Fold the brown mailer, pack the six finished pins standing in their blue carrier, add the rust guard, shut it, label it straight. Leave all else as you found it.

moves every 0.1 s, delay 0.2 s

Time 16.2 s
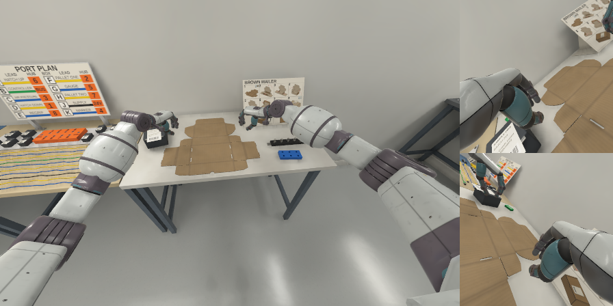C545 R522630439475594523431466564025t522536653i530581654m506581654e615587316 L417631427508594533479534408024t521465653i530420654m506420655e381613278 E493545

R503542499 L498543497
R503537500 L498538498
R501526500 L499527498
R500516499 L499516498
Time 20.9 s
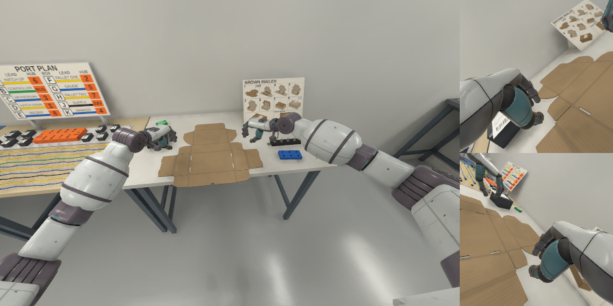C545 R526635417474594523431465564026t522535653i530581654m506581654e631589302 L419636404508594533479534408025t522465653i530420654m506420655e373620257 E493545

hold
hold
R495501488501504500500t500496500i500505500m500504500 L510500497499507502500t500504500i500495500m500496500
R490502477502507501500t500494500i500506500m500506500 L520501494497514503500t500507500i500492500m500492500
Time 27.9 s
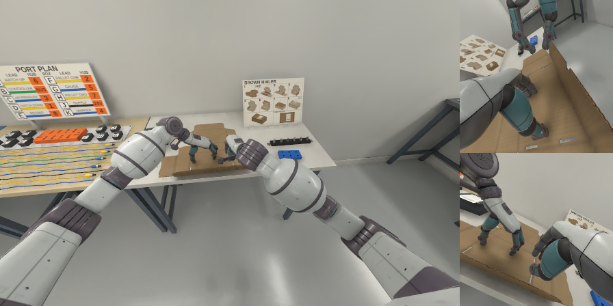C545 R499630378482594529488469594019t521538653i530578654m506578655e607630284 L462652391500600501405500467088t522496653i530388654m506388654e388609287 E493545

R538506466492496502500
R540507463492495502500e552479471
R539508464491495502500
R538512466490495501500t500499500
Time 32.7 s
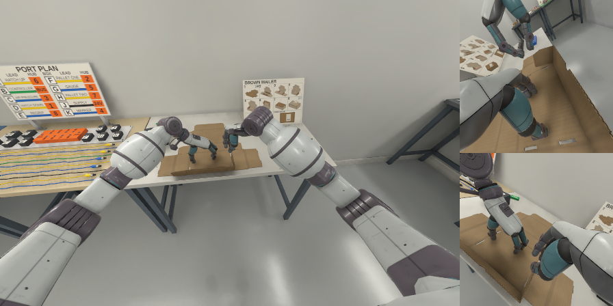C545 R500627391480598496458495591018t521540652i530580654m505578653e607616301 L462652391500600501405500468086t521495653i530388654m506389654e388609287 E493545

R519497525517489502500i500505500m500506500 Lt503497501
R519497526517490503500t500496500
R518499526517490503500i500499501 Lm499492501
R518503526517490503500t500498500i499500500m500502500
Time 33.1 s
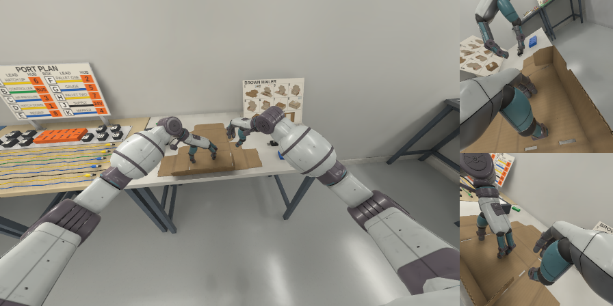C545 R507624402477596515445474579043t521527653i530591654m505589654e614614298 L462652391500600501405501468086t521495654i530388654m506389655e388609287 E493545

R518510528515489506500t500497500i500502500m500504500
R518518532512489509500
R518523534510490510500i500502500
R517524534508491510500 Lt504498500m499492501
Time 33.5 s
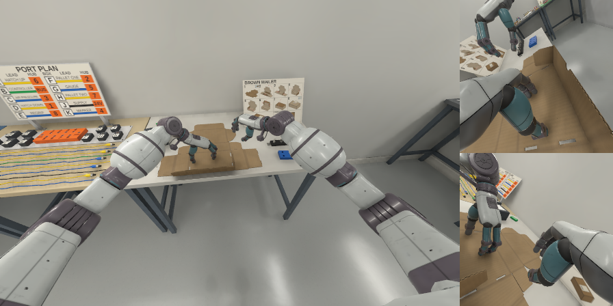C545 R513624412469590531437457564046t521525653i530591654m505591654e619612295 L462652391500600501405500468086t521495654i530388654m506389655e388609287 E493545

R515524531507492509500
R509517520505495506500 Lm499492500
hold
Lt503498500
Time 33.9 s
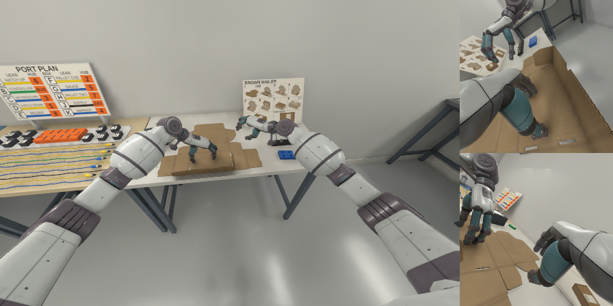C545 R519634426451580536437440548049t521523653i530593654m505593654e614616296 L462652391500600501405501468086t521495653i530388654m506389655e388609287 E493545

R500500501
R500501501500500500500
hold
R499508501
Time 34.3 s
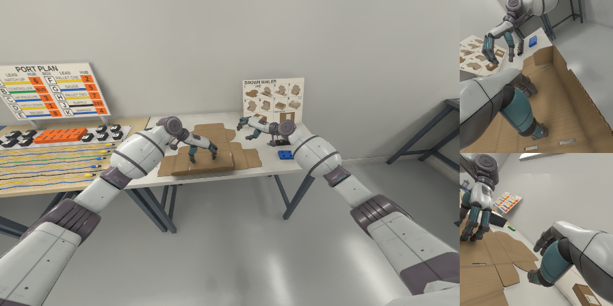C545 R519634427450579537437438547049t521523653i530593654m505593654e613616296 L462652391500600501405500468087t521495653i530388654m505387654e388609287 E493545

R496521499500501500500 Lt503498500m500495501
R494531498
R494530499
R496521501
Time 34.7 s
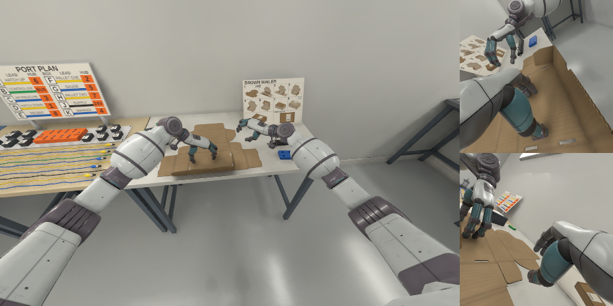C545 R518639426451579537437438547049t521523653i530593654m505593654e612618295 L462652391500600501405500468088t522496653i530388654m505387654e388609287 E493545

R498516501 Lm500496501
R499512500 Lt503498501m500496502
hold
Rt501498501 Lm500496502
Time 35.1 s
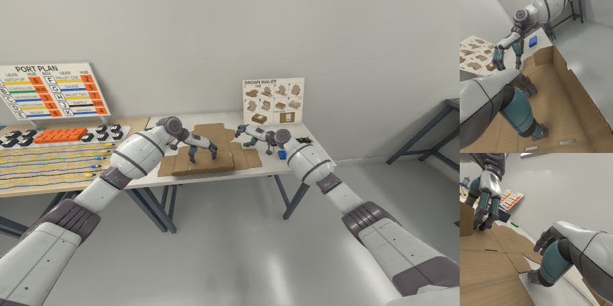C545 R517647426450578537437438547048t521525652i530593654m505593654e608622293 L462652391500600501405500468088t522496653i530388654m506387654e388609287 E493545

Rt501496501 Lm500496501
hold
R497502502t501495501
R494501501t501494501
R490500500
R488501499
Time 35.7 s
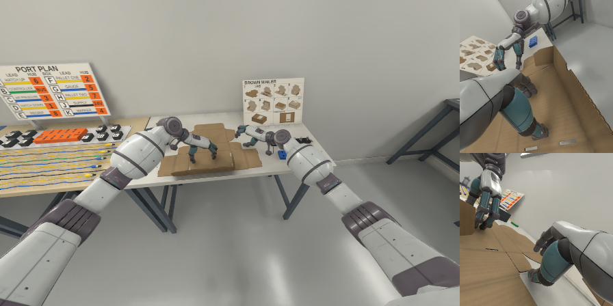C545 R517647426451579537437438547048t521525653i530593654m505593654e608622294 L462652391500600501405501468088t521496653i530388654m506388655e388610287 E493545

R489502500 Lm500497500
Rt501497500 Lt502497500
hold
R498504501t503500500 Lm500497501
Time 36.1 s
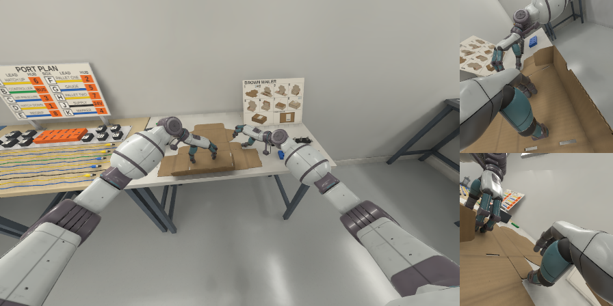C545 R513646425451579537437438547052t520520653i530593654m505593654e607622294 L462652391500600501405500468088t521496653i530388654m506388654e388609287 E493545

hold
Rt504501500
Lt503497501
R498502501500500500500t505502501
R496500501500500497500 Lt503496501
R494497500501500493500t505503501 Lm501498501
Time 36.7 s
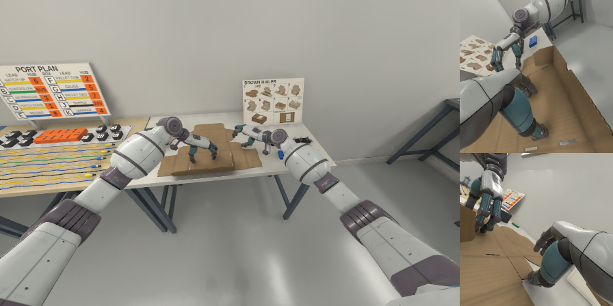C545 R513646425452579537436439547052t520520653i530593654m505593654e607622295 L462652391500600501405500468088t521496653i530388654m505388654e388609287 E493545

R491493500502500488500t505504500e513479513
R488489499502500485500t506505500
R487488499502500483500
R484489498502500482500t505507499
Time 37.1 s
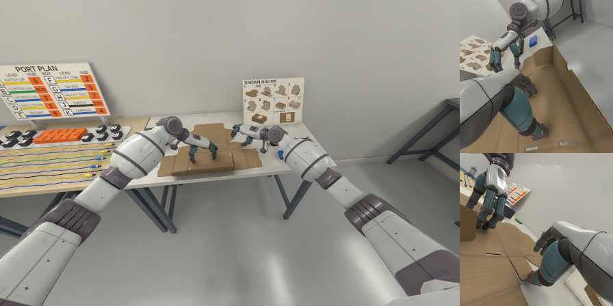C545 R511644425465585539428448546054t521519654i530593654m505593654e611614299 L462652391500600501405500468088t522496653i530388654m506388654e388609287 E493545

R483490498502500481500t506507499 Lt502496500
R482491498502501481500t506508499 Lm500498502
R481492498502501481500t506508499
R480493498502500482500t506509499
